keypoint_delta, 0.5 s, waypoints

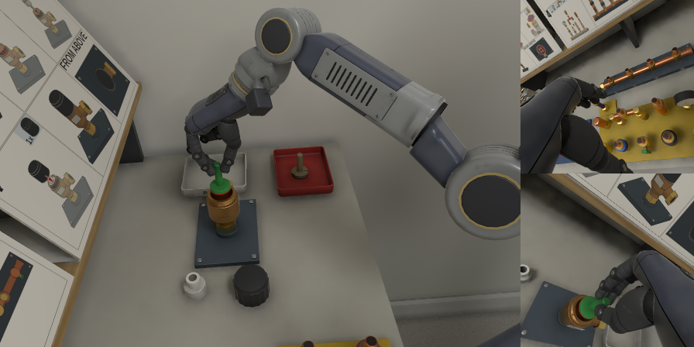R -93 429 528, -1 100 0, -99 -1 12, 4, tips 15 35 124, 24 54 125, 6 55 125, -10 42 59, -21 40 54. L 128 328 107, 0 100 0, 94 0 35, 96, tips 15 12 123, 21 -106 124, 4 -106 125, -13 -107 122, -28 -104 102. Base. Camera 591, -4 65 76, 100 6 0

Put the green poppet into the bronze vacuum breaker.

R501520500495500500503499499t500504499i500498499m500496498r500500499l500501500 L501500500498501500498499500 B500500500
